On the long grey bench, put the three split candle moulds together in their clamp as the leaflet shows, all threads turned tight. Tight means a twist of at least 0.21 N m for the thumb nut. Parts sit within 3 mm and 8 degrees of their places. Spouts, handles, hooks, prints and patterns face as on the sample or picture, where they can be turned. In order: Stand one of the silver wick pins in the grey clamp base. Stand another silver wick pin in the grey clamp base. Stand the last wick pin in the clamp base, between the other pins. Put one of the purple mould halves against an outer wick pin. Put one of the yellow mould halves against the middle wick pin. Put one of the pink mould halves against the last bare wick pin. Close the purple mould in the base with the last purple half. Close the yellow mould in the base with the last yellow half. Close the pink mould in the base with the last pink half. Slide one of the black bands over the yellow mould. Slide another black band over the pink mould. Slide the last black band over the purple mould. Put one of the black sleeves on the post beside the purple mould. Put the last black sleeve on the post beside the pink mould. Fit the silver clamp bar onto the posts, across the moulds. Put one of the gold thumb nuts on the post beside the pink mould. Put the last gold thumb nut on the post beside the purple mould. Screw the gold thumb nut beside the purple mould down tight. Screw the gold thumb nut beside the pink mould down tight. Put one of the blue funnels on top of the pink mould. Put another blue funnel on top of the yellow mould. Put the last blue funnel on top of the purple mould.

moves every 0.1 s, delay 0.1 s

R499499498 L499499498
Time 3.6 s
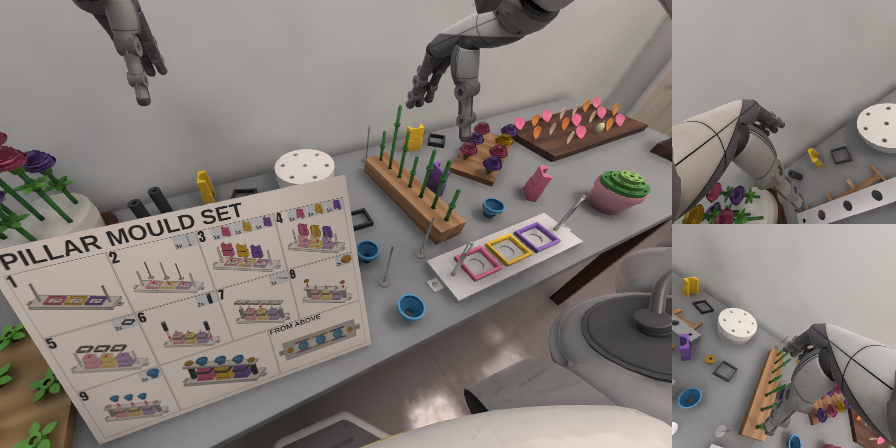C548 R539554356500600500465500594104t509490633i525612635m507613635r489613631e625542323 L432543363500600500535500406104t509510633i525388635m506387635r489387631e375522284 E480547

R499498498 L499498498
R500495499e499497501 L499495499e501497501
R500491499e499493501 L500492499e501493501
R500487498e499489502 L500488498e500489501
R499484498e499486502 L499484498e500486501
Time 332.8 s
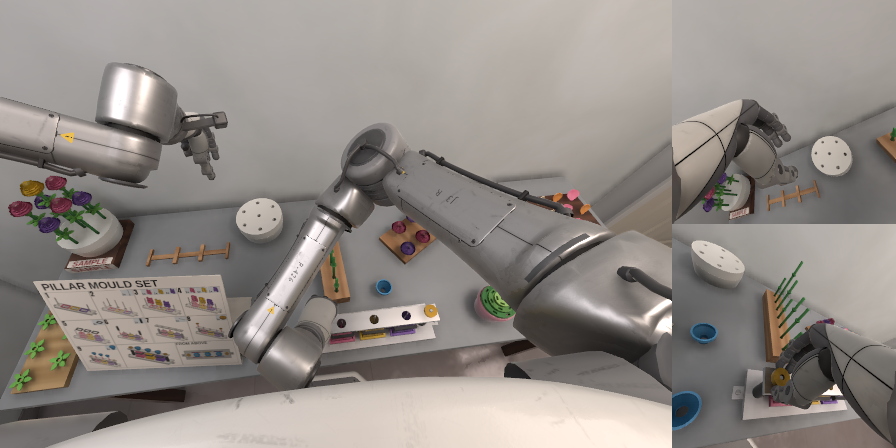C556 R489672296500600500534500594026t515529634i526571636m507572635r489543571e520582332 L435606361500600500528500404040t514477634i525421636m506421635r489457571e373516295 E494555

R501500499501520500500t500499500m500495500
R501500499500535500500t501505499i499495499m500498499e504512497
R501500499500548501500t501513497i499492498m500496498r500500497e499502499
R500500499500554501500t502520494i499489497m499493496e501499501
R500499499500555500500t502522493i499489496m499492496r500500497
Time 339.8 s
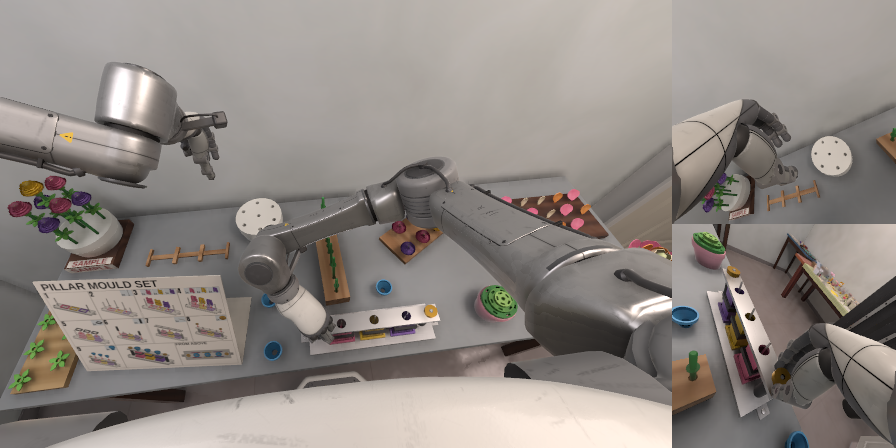C556 R489673296501600500566500425022t515532634i526568635m507571635r489544565e543598332 L435606360500600500528500404040t514477634i525421636m506421635r489457571e372516294 E494555

R501499499500550501500t501518494r500501497
R501499499500550501500t501515496i498492498m499491497r500501497
R501499499500550501500t501517495i498491497
R500499499500550501500t501518495i498490497m499490497r500501498e551517481
R500500499500550500500t501518495
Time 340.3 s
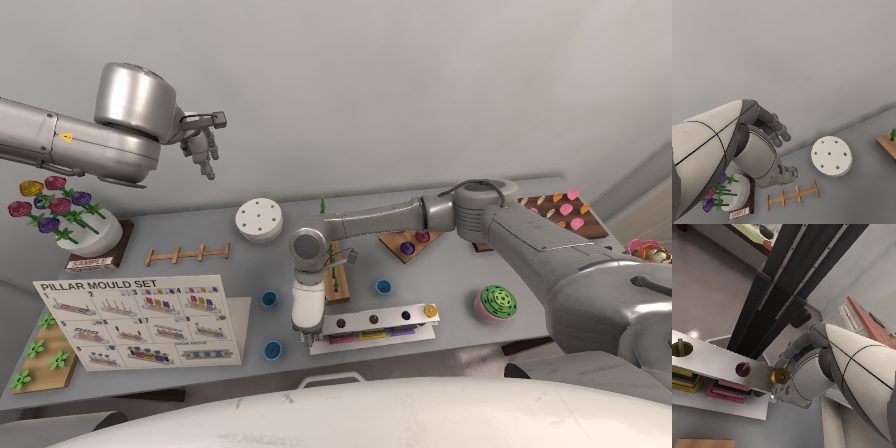C556 R489673296500600500479500402022t515531634i526568636m507571635r489545561e570606329 L435606360500600500528500404040t514477634i525421636m506421635r489457571e372516294 E494555

R500500499501550500500t501518495m499490496r500502499e546513476
R500500499501550501500t501519494
R500500499501550501500t501518494
R500499499500550501500t501519494e531522464
R499499499500549501500t501518494e524546437
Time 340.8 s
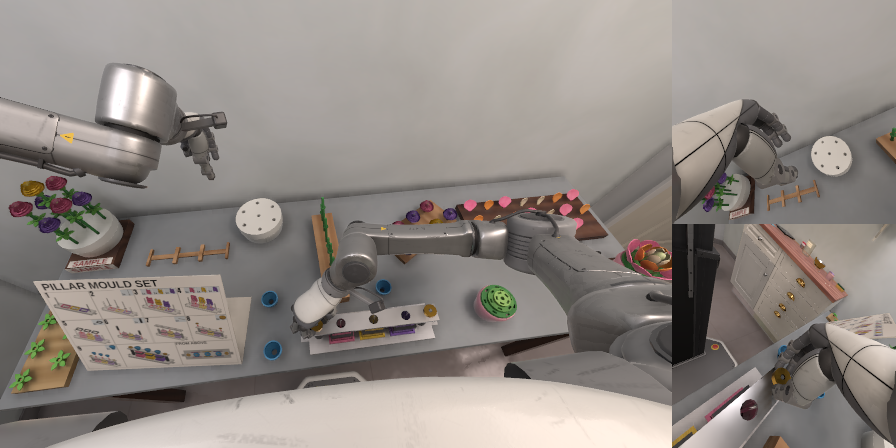C556 R489673296501600501409501459022t515531634i526568635m506570635r489547560e593613316 L435606361500600500528500404040t514477634i525421636m506421635r489457571e372517295 E494555

R499499499500545501500t501519494e511560414
R499499499501541500500t501519494i498492497e492563397
R500499499501533499500t501519494e480550404
R501499500501517499500t501520494
Rt501519494i499490497
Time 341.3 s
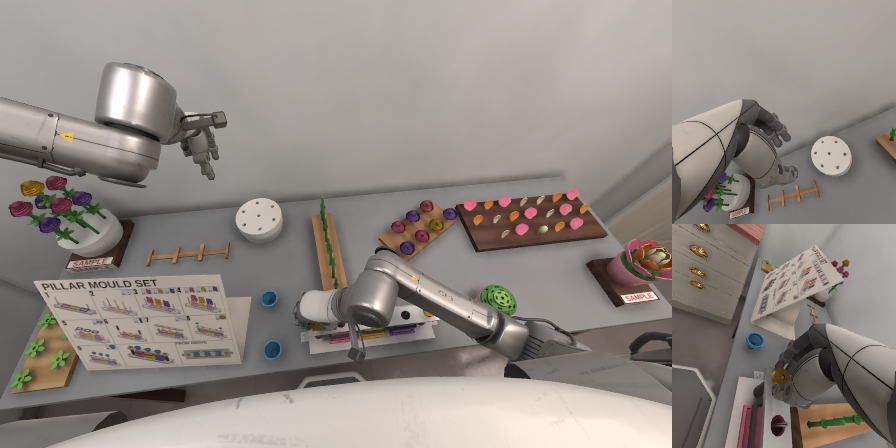C556 R489673296499600499405500530022t515531634i526568635m506570635r489547560e596640273 L435606361500600500528500404040t514477634i525421636m506421635r489457571e372517295 E494555

Rt501518494
Rt501518495
Rt500510497i499495498m500495498e496503498
Rt500501500i499499500m500499500e495504494
R501499500500497500500t500499500i499501500m500501500e496503496
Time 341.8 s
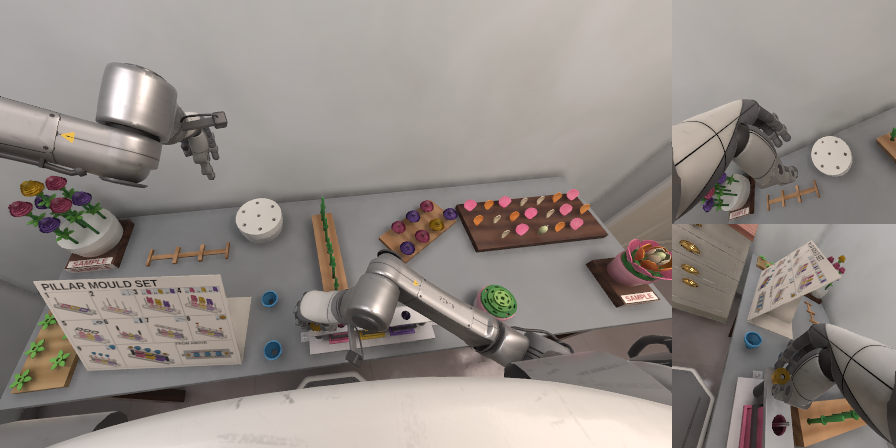C556 R489673296500600500405500531022t515531634i527568635m506570635r489547560e595642268 L435606361500600500528500404040t514477634i525421636m506421635r489457571e372516295 E494555

R501499500500494500500e497501501
R501499500500488499500t500499500i500501500m500501500e496500506
R500499499500479499500e495498513
R499500498500468500500t499496500i500503500m500504500
R499500498500455500500i499503499
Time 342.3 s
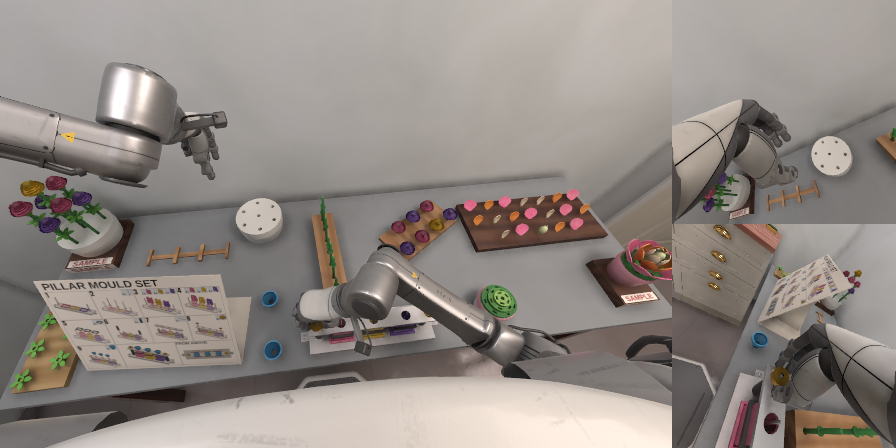C556 R490673296500600500400500509027t515529634i526571636m506572635r489547560e593643268 L435607361500600500528500404040t514477634i525421636m506421635r489457571e372517295 E494555

R500499499500447500500m500502500e493475572
R500499500499444500500t500499500i500503500m500501500r500498505
R500499500498443500500i500502500r500497507
R500499499499443499500r500497507
R500499498499443499500r500499506
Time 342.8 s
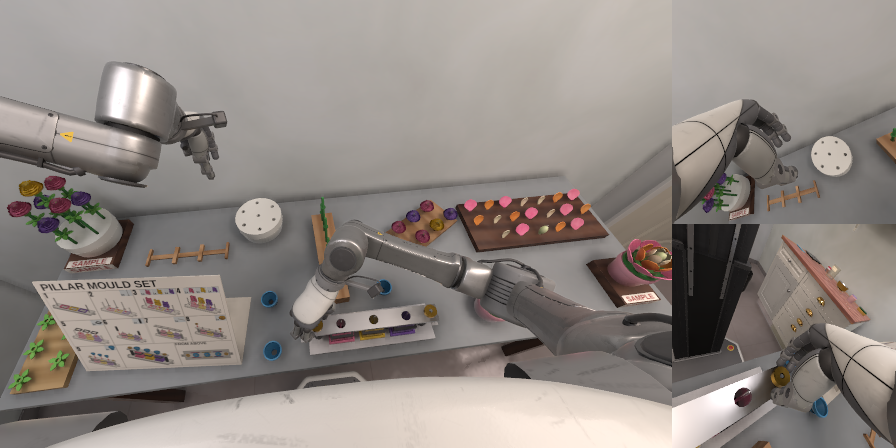C556 R489673296500600501436501423034t514525634i526576635m506576635r489544565e587631298 L435606361500600500528500404040t514477634i525421636m506421635r489457571e372516294 E494555

R500498498499444499500r500499504
R500498499499444499500r500500503
R500498499499443499500e448470535
R500499499499443499500r500500501e445454542
R501499499500444499500e442442542
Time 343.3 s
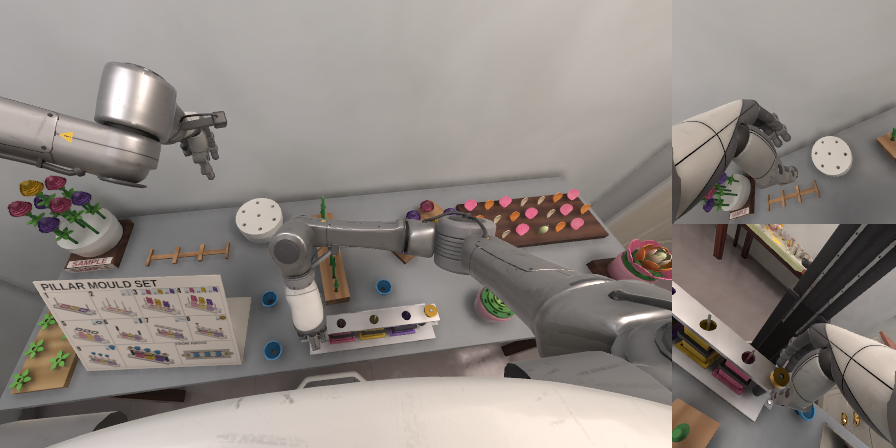C556 R489673295499600501533501406035t514525634i526576635m506576635r489544571e563619319 L435606361500600500528500404040t514477634i525421636m506421635r489457571e372516294 E494555

R502499500500444499500
R502498500500444498500e444456516
R503498499500444498500
R503498500500444498500
R502499500500445498500
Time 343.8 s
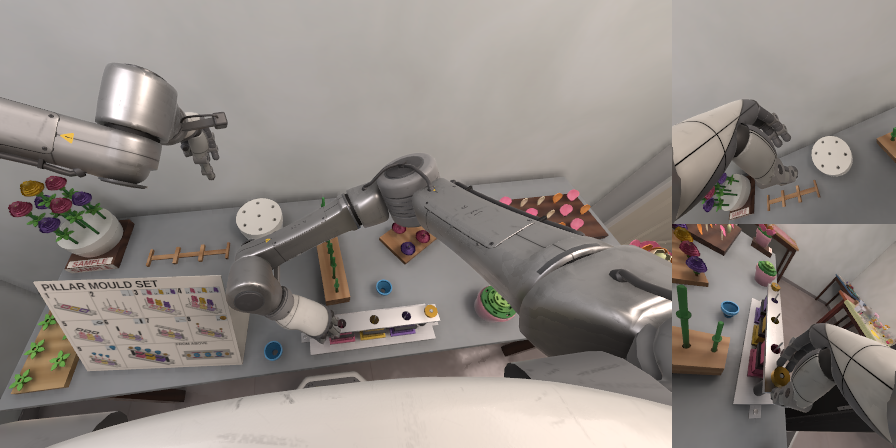C556 R489673295499600500598501479035t514525634i526576635m506576635r489543571e535595332 L435607360500600500528500404040t514477634i525421636m506421635r489457571e373516294 E494555

R502499500500444499500
R502499500500455499500e477481499
R502498500500477499500
hold
hold
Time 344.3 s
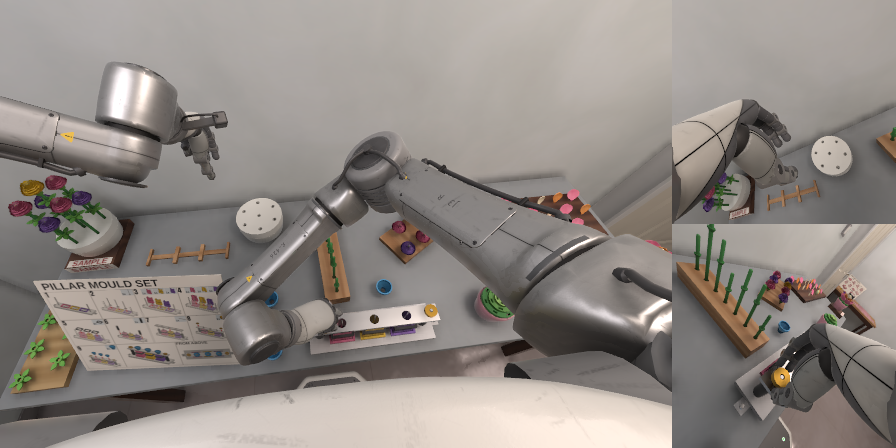C556 R490672296500600500587500550035t514525634i526576635m506576635r489543571e521585332 L435606361500600500528500404040t514477634i525421636m506421635r489457571e373516295 E494555

R501500499501500500500
hold
hold
R501499499500501500500t500502500i500498500m500497500
Rt501504500i500496500m500495500
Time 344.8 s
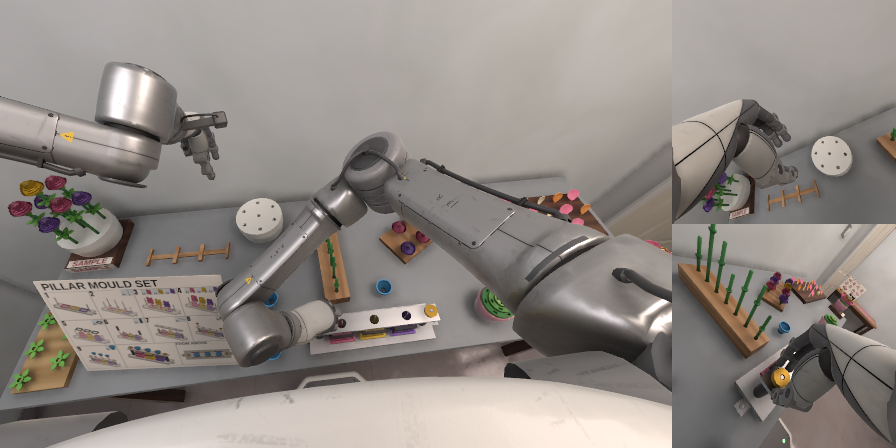C556 R489673296500600500587500550035t514525634i526576635m506576635r489543571e520585331 L435606361500600500528500404040t514477634i525421636m506421635r489457571e373516295 E494555

R502499499500503500500
R501499499500506500500t501504500i500496500m500495500
R501500499500512500500t500500501i500496500m500495500
R502500499500520500500t500498500i500496500m501500500
R501500499500533500500t500501500i500501500m500498499e512505503
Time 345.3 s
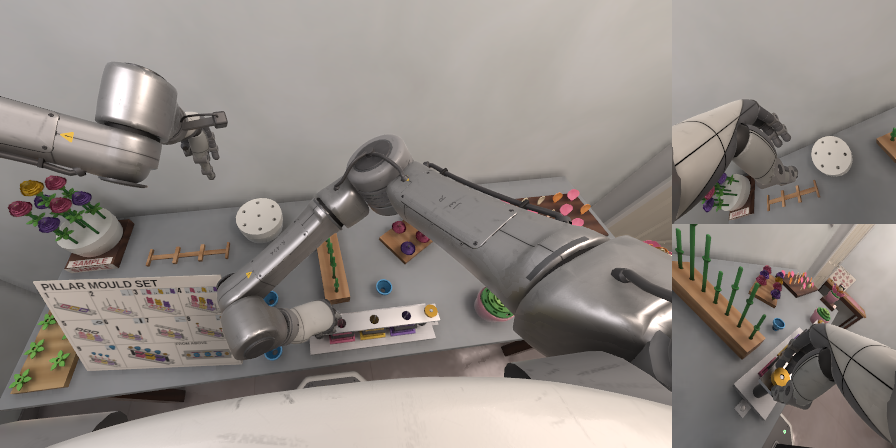C556 R490673296500600500593500537026t515529634i526570635m506571636r489543571e522586331 L435606361500600500528500404040t514477634i525421636m506421635r489457571e373516295 E494555

R501499499500544500500t501509498i499498499m500495498r500500499
R500499499500549501500t501516496i499494498m500492497r500500497
R501500500500550501500t502520494i499490497m500490496
R502500500500550501500t501518494r500500497
R502500500500550501500t501518494m499490496r500500497
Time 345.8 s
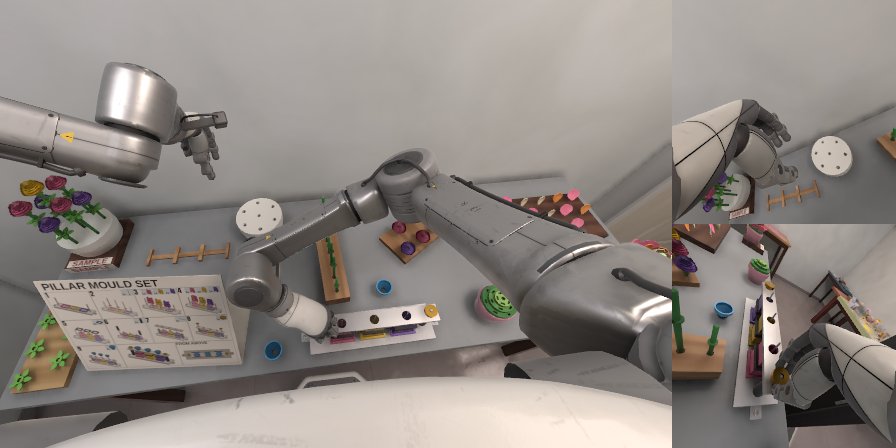C556 R489673295500600500590500456022t515531634i526570635m507569635r489543568e534593333 L435606361500600500528500404040t514477634i525421636m506421635r489457571e373516294 E494555

R502499500500551501500t501518495r500500497
R502499500500551501500t501518495i498491498r500500497
R502500499500550501500t501518495r500501497
R502500499500550501500t501518495r500501497
R502499499500550501500t501519495m500491497r500501497
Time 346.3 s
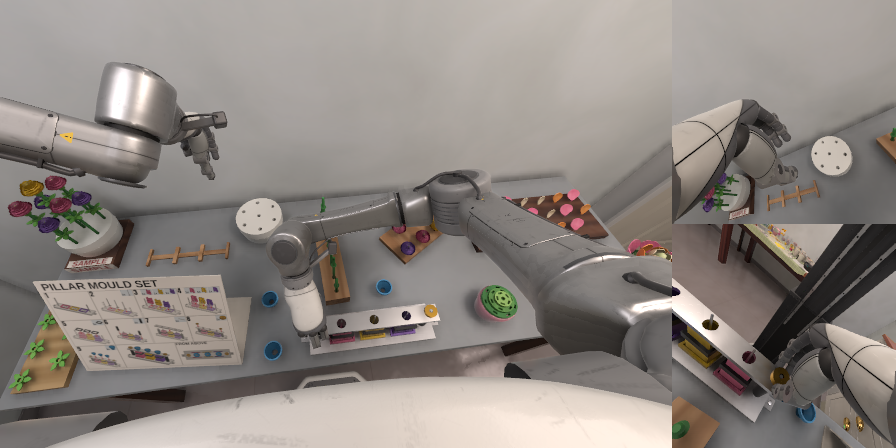C556 R489673296501600500517500401022t515531634i526570635m506569635r489544564e559603331 L435606360500600500528500404040t514477634i525421636m506421635r489457571e373516294 E494555

R502500499501550501500t501519494e553517481
R502500499501550501500t501519494r500501498
R502500498501551501500t501519494e549514475
R502500498501551501500t501519494r500502499
R502500498501550501500t501519494
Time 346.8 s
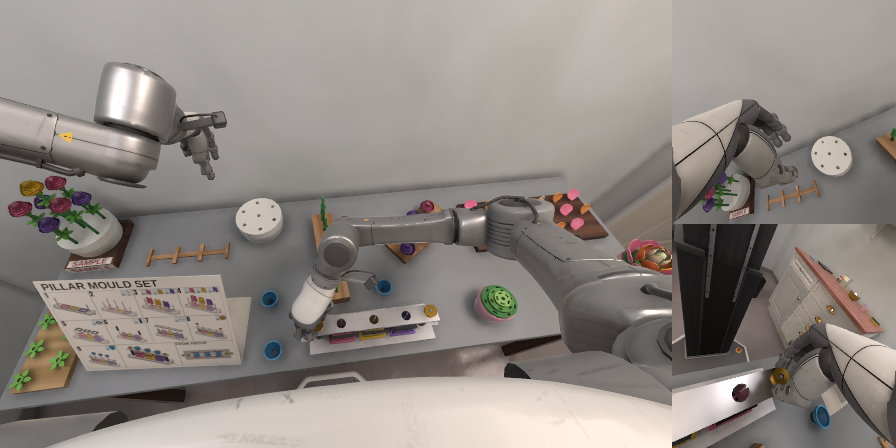C556 R489673296501600500430501429022t515531634i526570635m507569635r489545561e585610322 L435606360500600500528500404040t514477634i525421636m506421635r489457571e372516294 E494555

R501500497501550501500t501518494e533523463
R500499497501549502500t501518494e525546436
R500499497501544501500t501519494e513558417
R500499497501539501500t501520494e495561401
R500499497502532500500t501520495e482553401
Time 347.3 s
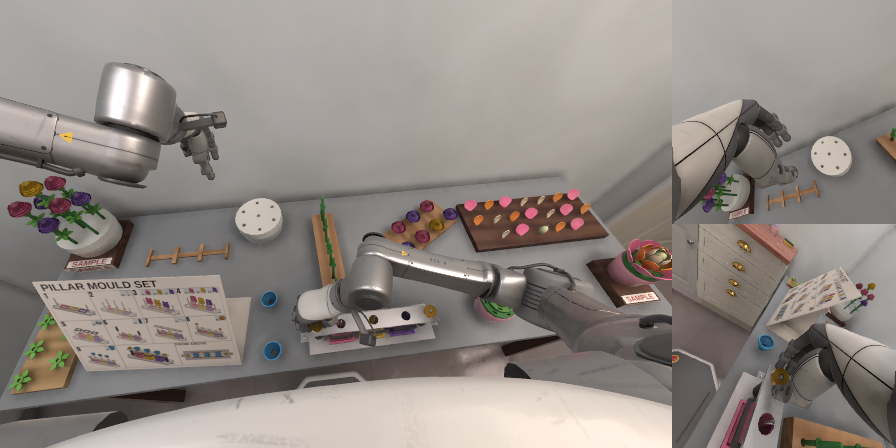C556 R489673296500600499400500508022t515530634i526569635m507568635r489547560e599628294 L435606360500600500528500404040t514477634i525421636m506421635r489457571e372516294 E494555

R501499498502519499500t501520494
Rt501519494e492510477
R500500498t500518494
Rt500519494
Rt500512497i499494498m500494498
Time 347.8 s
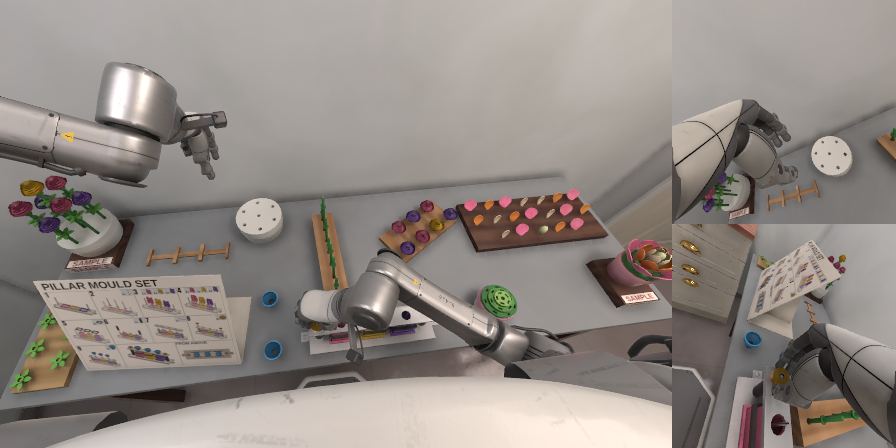C556 R490673296500600499405500531022t515531634i526570635m507569635r489547560e595642268 L435606361500600500528500404040t514477634i525421636m506421635r489457571e372516295 E494555

Rt500503500i500499500m500499500e497502497
R500499498501498500500t500499500i500501500m500501500e496503495
R500499498500495500500e497502498
R501500499500490500500t500499500i500501500m500501500e497500503
R501499499501482500500i500501500m500501500e496499509
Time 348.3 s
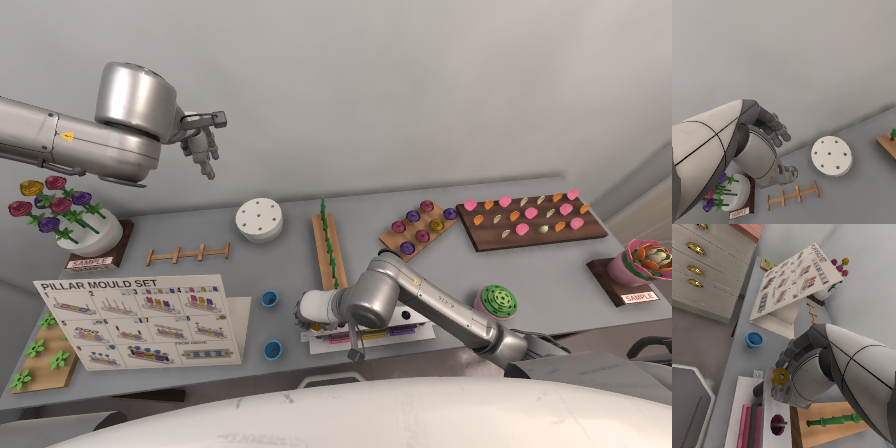C556 R490673296500600500404500526026t515529634i526571635m507571636r489547560e594643266 L435606361500600500528500404040t514477634i525421636m506421635r489457571e372516295 E494555

R500499499501472500500t499496500i500504500m500503500
R500500499500458500500i500505500m500506500r500498504e498484550
R501500500499449500500i500504500m500506499r500499506e493476567
R501499501499445500500i500501500m500503500r500499506
R501499501499445500500r500499506
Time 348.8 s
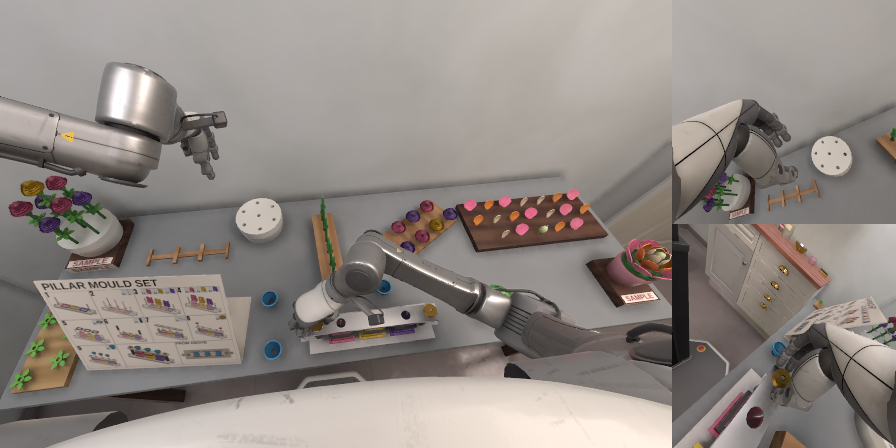C556 R489673296500600501409500458036t514525634i526577636m507577635r489545565e592637285 L435606361500600500528500404040t514477634i525421636m506421635r489457571e372516295 E494555

R500499500499445500500m500499500r500498505
R500499499500445500500
R500498499500444499500r500499502
R500499499500444499500r500500501
R500499499500444499500e448473534
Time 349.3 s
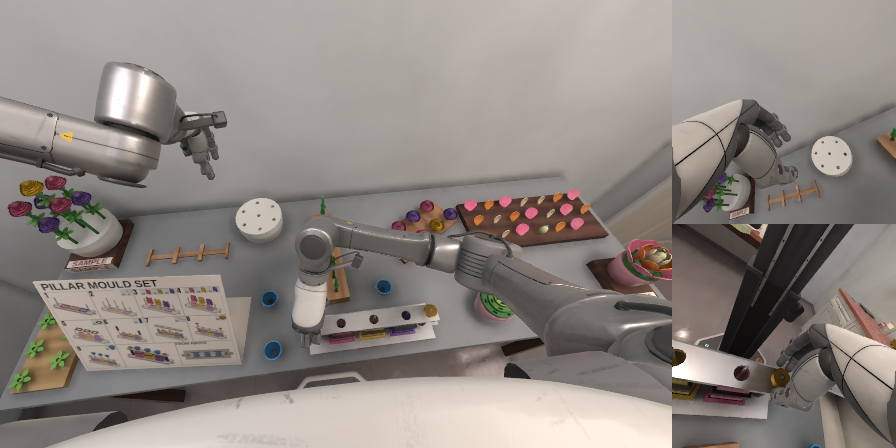C556 R489673296499600501489500401035t514525634i526576636m507577635r489543571e574625311 L435606361500600500528500404040t514477634i525421636m506421635r489457571e372516294 E494555

R500499499500444499500e447461538
R500499499500445499500e443447541
R501499500500445499500e443447532
R502499501501445499500e443452520
R502499500501444499500e446460510
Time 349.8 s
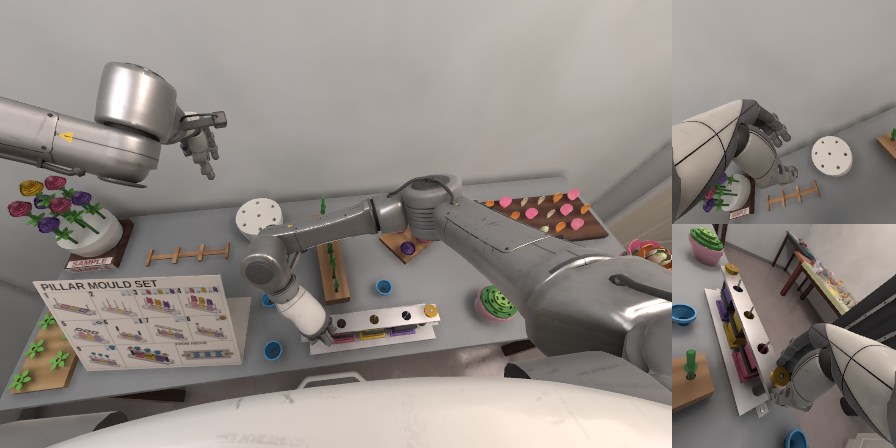C556 R489673295499600500579500439035t514525634i526576636m507577635r489543571e547604329 L435606360500600500528500404040t514477634i525421636m506421635r489457571e373516294 E494555

R502499499500444499500
R502499499500445499500
R502499499500445500500
R501499499500452500500e476481498
R501499499501473499500
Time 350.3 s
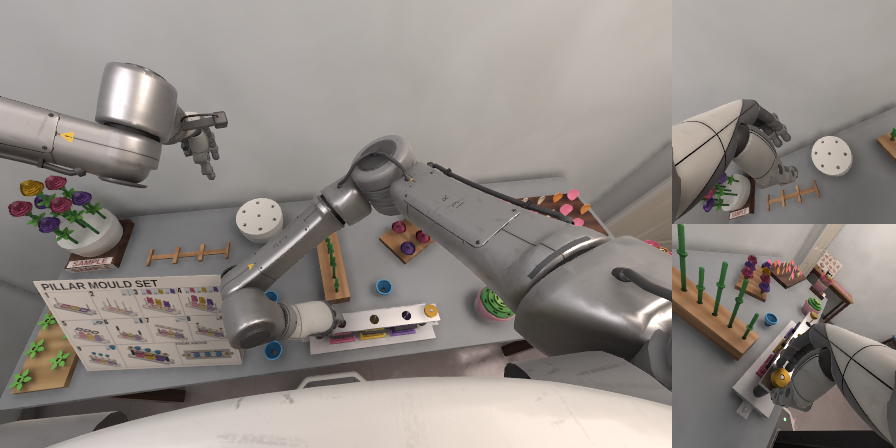C556 R490673296500600500593500536035t514525634i526576636m507577635r489543571e524587332 L435606361500600500528500404040t514477634i525421636m506421635r489457571e373516295 E494555

R501499499501491500500
hold
hold
R501499499500501500500t500502500i500497500m500498500
R501499499500502500500t501505500i500495500m500495500
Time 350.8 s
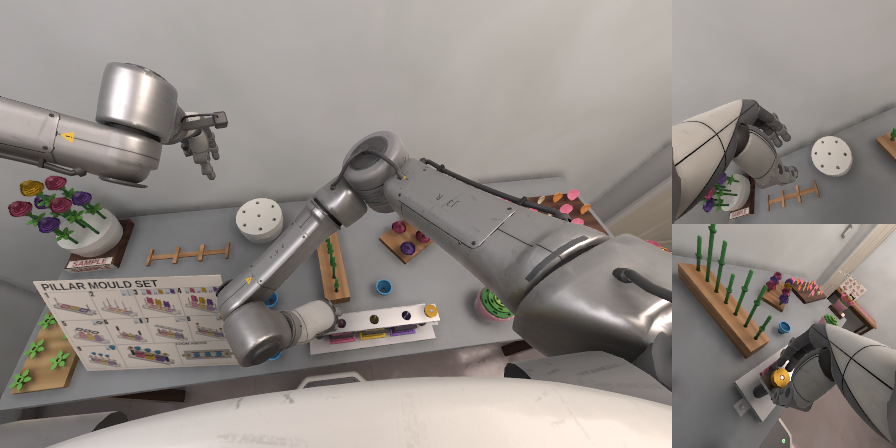C556 R490673296500600500587500550035t514525634i526576636m507577635r489543571e520584331 L435606361500600500528500404040t514477634i525421636m506421635r489457571e373516295 E494555

R501499499500503500500i500495500
R501500499500506500500t501504500i500494500m500495500
R501500499500512500500t500499500i500495500m500495500
R501499499500520500500i500499500m500495500
R501500500500533500500t500504499i499497499m500499499e514508503
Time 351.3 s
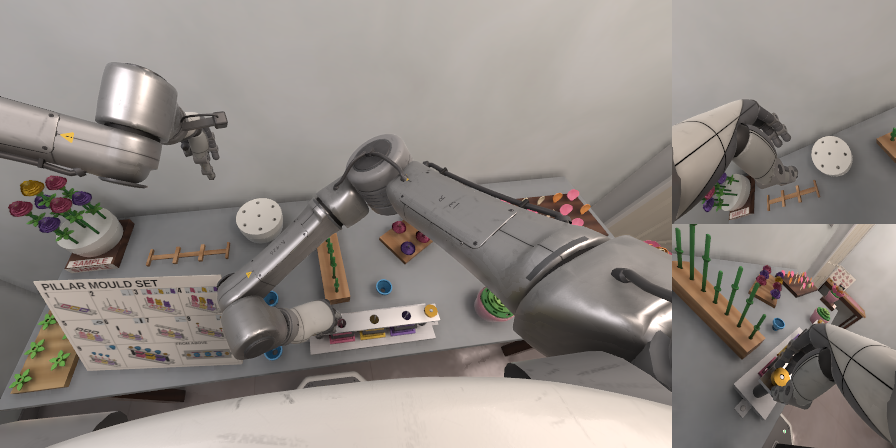C556 R489673296500600500593500537026t515528634i526570636m507570636r489543571e522586331 L435606361500600500528500404040t514477634i525421636m506421635r489457571e373516295 E494555

R501500499500544501500t501512497i499494498m500496497r500500498
R500500499500549501500t502519495i498491497m500492496r500500497
R501499499500550500500t501519495i498489497m499489496r500500497
R501499499500550500500t501517495r500500497
R501499498500550501500t501517495r500500497
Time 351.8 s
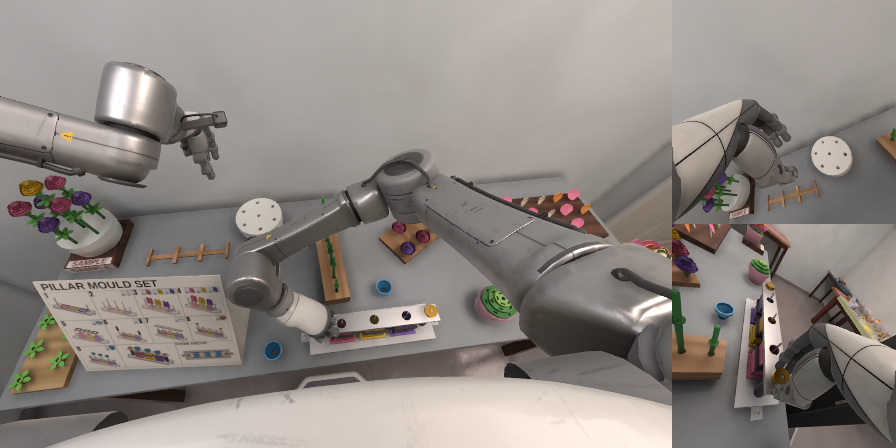C556 R489673296501600500590499456022t515531634i526568635m507571635r489544568e534594332 L435606360500600500528500404040t514477634i525421636m506421635r489457571e373516294 E494555

R501499498500550501500t501517495r500500497
R501499498500550501500t501517495m500490496r500500497
R500499499500550501500t501517495r500501497
R500500499500550501500t501518495r500501497
R500500499501551501500t500517495r500501497
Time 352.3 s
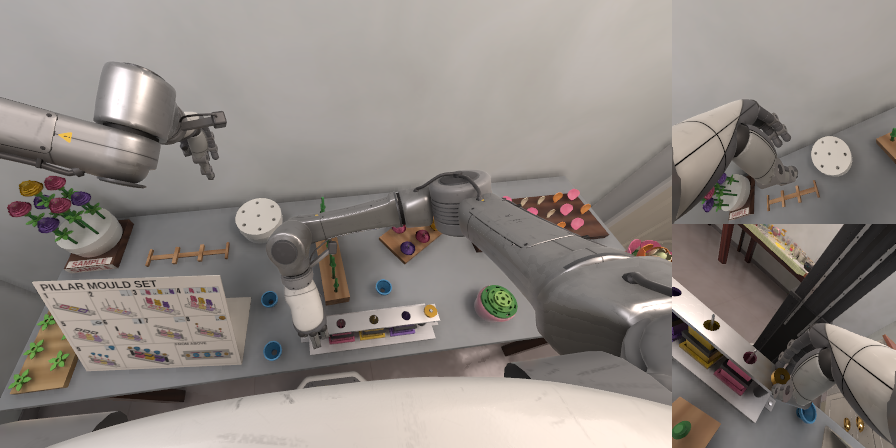C556 R489673296501600500517500401022t515531634i526568636m507570635r489544563e558603331 L435606360500600500528500404040t514477634i525421636m506421635r489457571e372516294 E494555

R500499499501550501500t500517495r500501498e552515482
R500500499500550501500t500518495
R500500499500550501500t500518495r500502499
R500500499500550501500t500518495e542511475
R500500499500550500500t500518495
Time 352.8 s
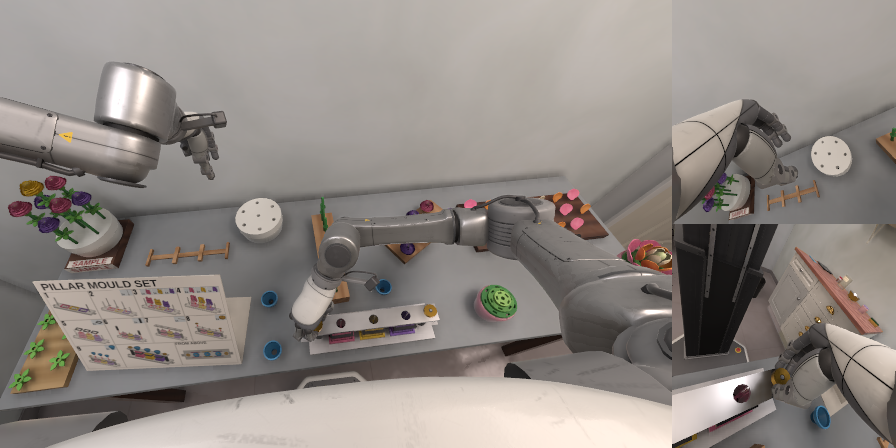C556 R489673296501600500430501428022t515531634i526568636m507570635r489546561e585610322 L435606361500600500528500404040t514477634i525421636m506421635r489457571e372516294 E494555

R500499499500550500500t500518495m500491497e531523463
R499499499501549501500t500518495e524546437
R500499499501545501500t500518494i499491497e512558418
R499499499501540501500t500519494e495560403
R500499499501532500500t500519494e481552403
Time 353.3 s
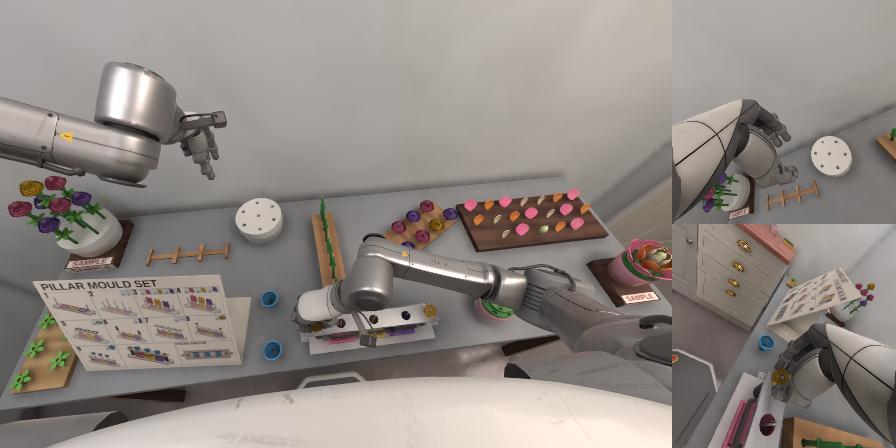C556 R489673296499600499400499508022t515531634i526567635m507570635r489547560e599628294 L435606361500600500528500404040t514477634i525421636m506421635r489457571e372516294 E494555

R501499499501518499500t500519494e483529439
R500500499501506499500t500518494
Rt499517495m499490496
R501499500t499516496i498493498m499492497
Rt499511497i499495498m500495498
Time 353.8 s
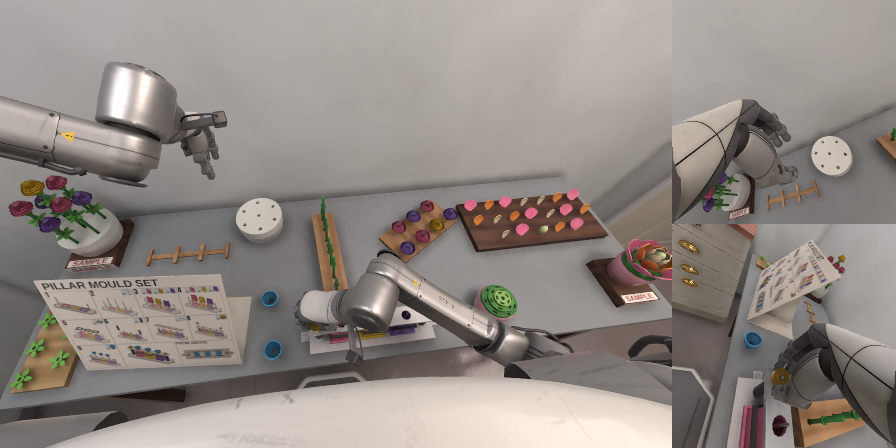C556 R489673296500600500405500532022t515531634i526567635m507570635r489547560e595642268 L435606361500600500528500404040t514477634i525421636m506421635r489457571e372516295 E494555

Rt500502500i500499500m500499500e497501498
R501499499500497499500t500499500i500499500m501500500e496502496
R501499500500494499500i499500500m500501500e496502499
R501500500500490500500t500499500i500500499e497501503
R501500499500482500500i500500499m500501499e497499509
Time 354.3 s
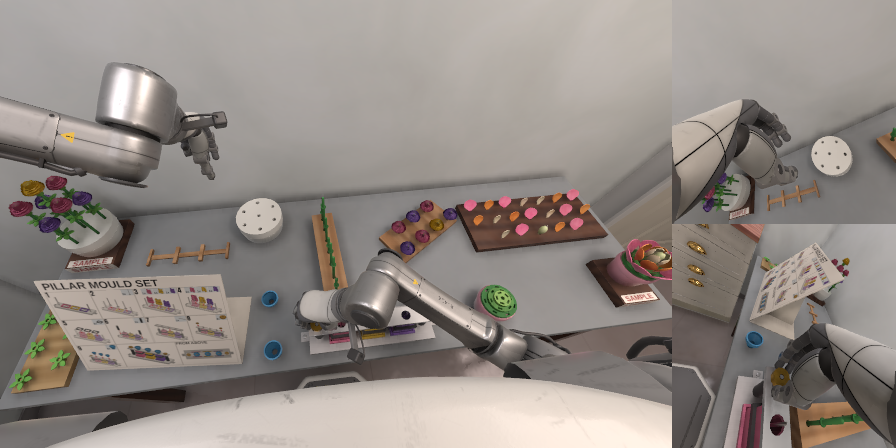C556 R490673296500600500403500526026t515529634i526570636m507572636r489547560e594643266 L435606361500600500528500404040t514477634i525421636m506421635r489457571e372517295 E494555

R500500499500472500500t499496500i500503500m500504500
R500499499500460500500t499495500i499507500m500505500r500498504
R500499499500452500500m500503500r500499505
R501499500499449500500t500499500i499504500r500499506e486475565
R500500500498448500500t500501500r500499506
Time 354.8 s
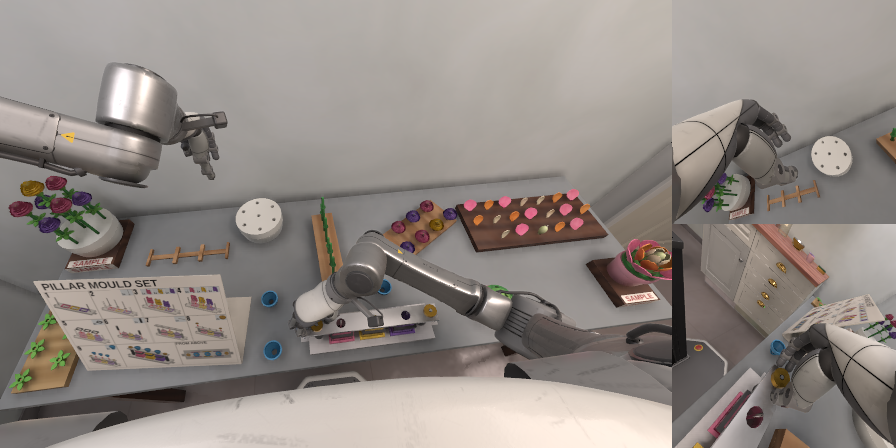C556 R489673296500600501408501461036t514524634i526577635m507576635r489545564e592637284 L435607361500600500528500404040t514477634i525421636m506421635r489457571e372517295 E494555

R500499500499448500500i500499500r500499505
R500499498499448500500r500498504
R501499498499448499500
R501499499500447499500
R500499500500448499500e452481529
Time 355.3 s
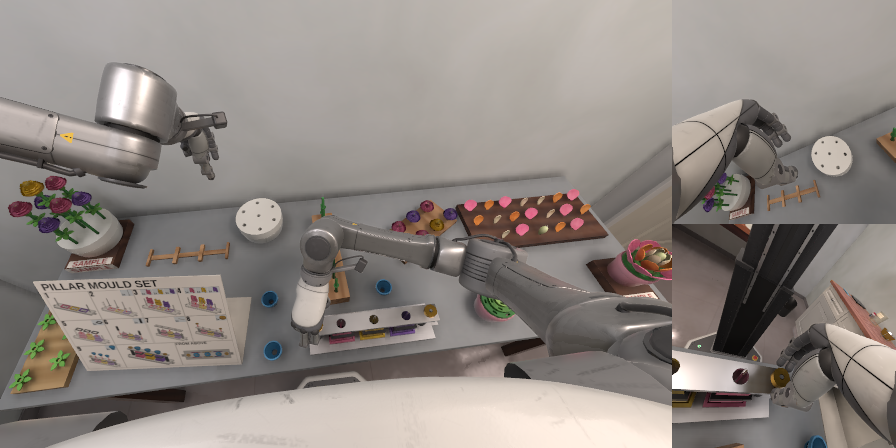C556 R489673296499600501479500402035t514525634i526576635m507576635r489543571e576626309 L435606361500600500528500404040t514477634i525421636m506421635r489457571e372516294 E494555

R500499499500448499500e451471532
R500499498500448499500e449457539
R501499499500448499500e445446539
R502499500500448498500e447454527
R502499500500448498500e447458517
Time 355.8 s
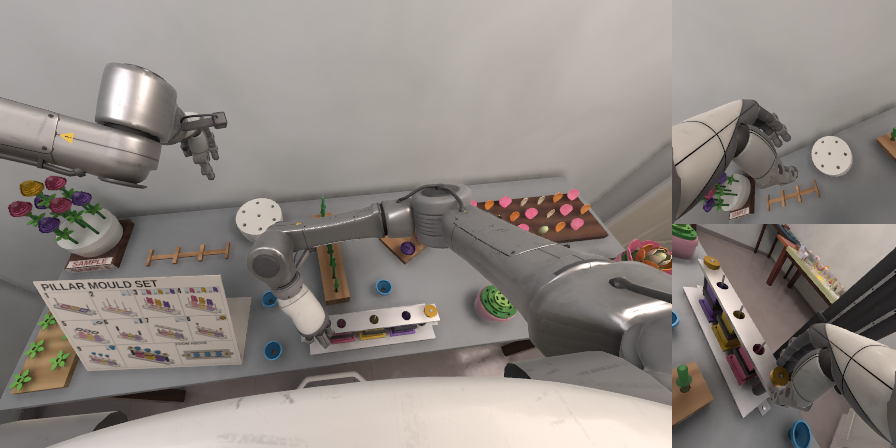C556 R489673296499600500568501427035t514525634i526576635m507576635r489543571e551608327 L435607360500600500528500404040t514477634i525421636m506421635r489457571e372516294 E494555

R502499499500448499500e451463509
R502498499500449499500
R502499499500449499500
R502499499501448499500
R502499499500449500500e476482498
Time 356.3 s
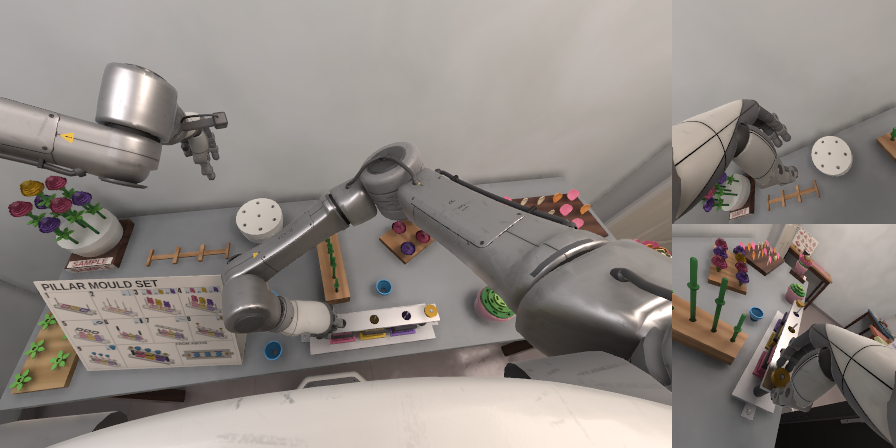C556 R489673296500600500599500514035t514525634i526576635m507576635r489543571e527590332 L435606361500600500528500404040t514477634i525421636m506421635r489457571e373516295 E494555

R501499499500456500500e491496498
R501499499500474500500
hold
hold
R501500499501501500500
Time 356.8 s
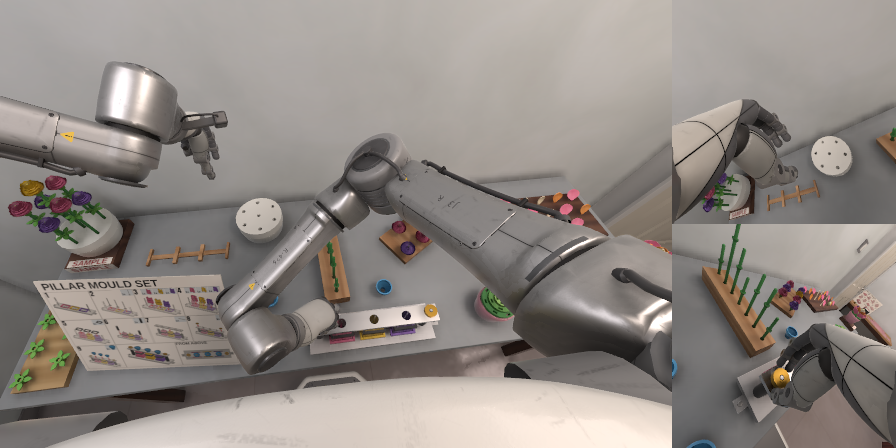C556 R489673296500600500579500562035t514525634i526576635m507576635r489543571e521586331 L435606361500600500528500404040t514477634i525421636m506421635r489457571e373516295 E494555

Re502504499
hold
R501499499
Rt500502500i500498500m500498500
Rt501505500i500495500m500495500
R501499499500502500500
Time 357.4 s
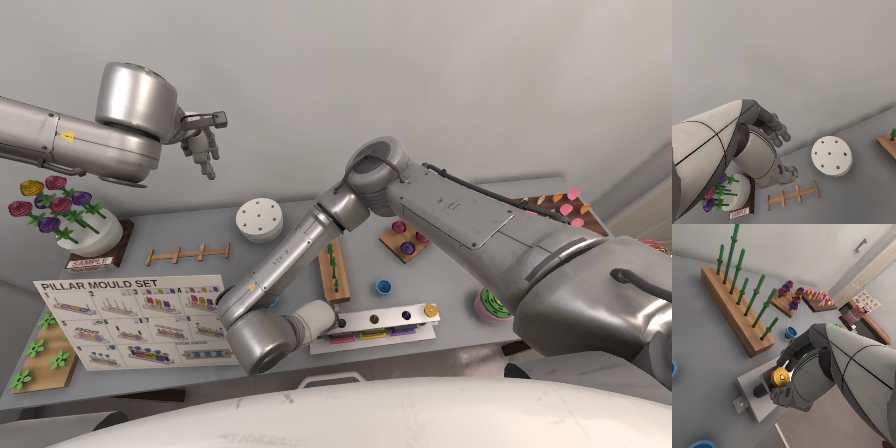C556 R489673296500600500579500561034t514525634i526576635m507576635r489543571e521587331 L435606361500600500528500404040t514477634i525421636m506421635r489457571e373516295 E494555

R501499499500504500500t501504500i500495500m500495500e499497501
R502499499500507500500t500499500i500495500m500495500e499496501
R502499499500513500500i500495500m499500500e500497501
R501500499500522500500t500503500i500499500m500499500
R501500499500536500500t501511498i499497499m499496498r500501499e512508502
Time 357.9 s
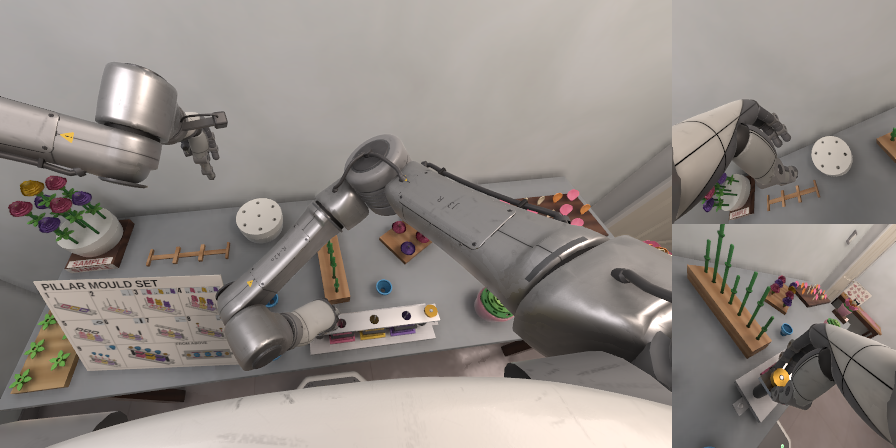C556 R490673296500600500586500552026t515527634i526569636m507570636r489543571e521586331 L435606361500600500528500404040t514477634i525421636m506421635r489457571e373516295 E494555

R501500499500547501500t502517496i498494498m500492497r500500497e518507505
R501499499500551501500t502520494i498490497m499489496
R501499499500552501500t501519494r500500497
R501499499500552501500t501519495i498489497m500488496r500500497
R501499499500552501500t501519495r500500497
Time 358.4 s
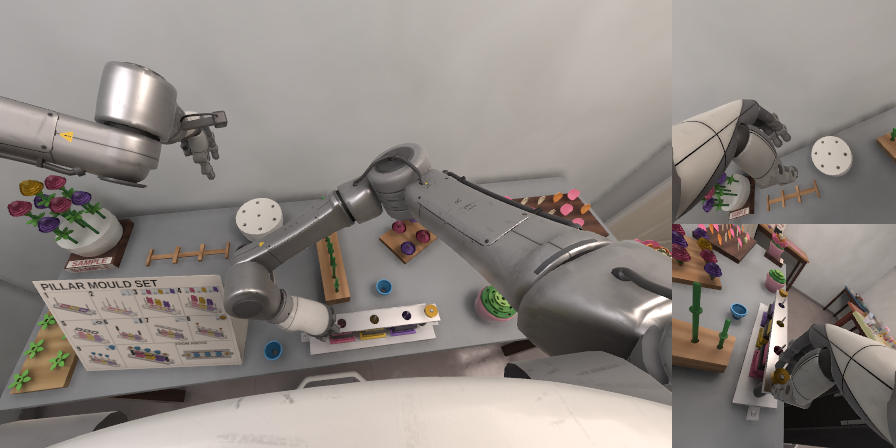C556 R490673296500600501596500471022t515531634i526569636m506571635r489543568e533592333 L435606361500600500528500404040t514477634i525421636m506421635r489457571e373516294 E494555

R501499499500552501500t501519495r500500497
R501499499500552501500t501519494r500501497
R501500499500552501500t501519494r500501497
R501500499500551501500t501519494r500501497
R501499499500551501500t501519494r500501498
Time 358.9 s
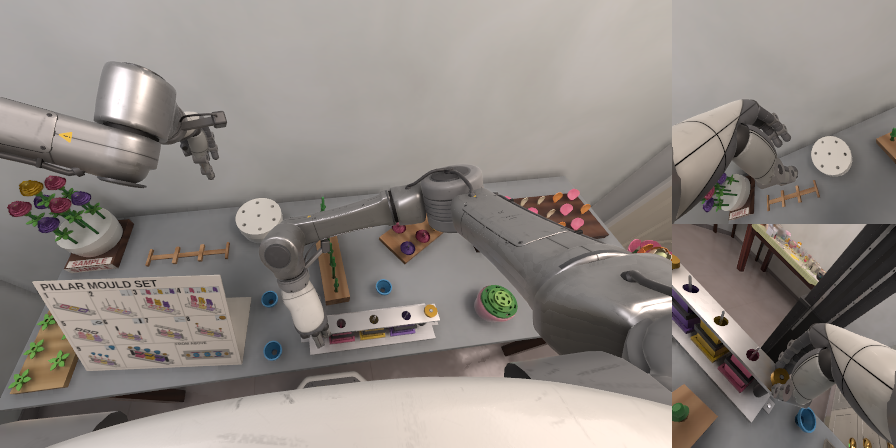C556 R489673296500600501529500404022t515531634i526569636m507570636r489544563e557602332 L435606360500600500528500404040t514477634i525421636m506421635r489457571e372516294 E494555

R501500499500552501500t501519494e554518480
R501500499500553501500t501520494r500502499
R501500499500552501500t501520494e549514475
R501500499500552500500t501520494
R501500499501551500500t501520494e538514472
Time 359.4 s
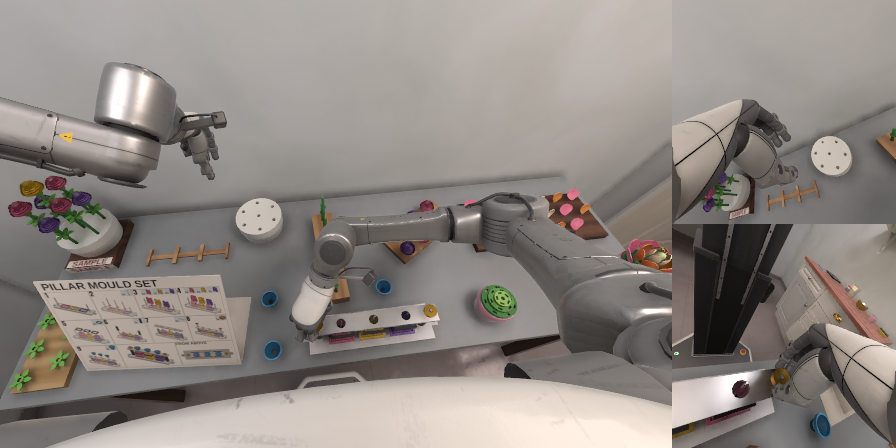C556 R489673296500600500437500422022t515531634i526568636m507570636r489546561e585610322 L435606361500600500528500404040t514477634i525421636m506421635r489457571e372516294 E494555

R500500498501552501500t501519494e533527458
R500499498501550501500t501520494i499490497e524549432
R500499499500546501500t501520494e509561412
R499499499501541500500t501520494i499491497m499490496e490565393
R500499499501531499500t501520494e480549406
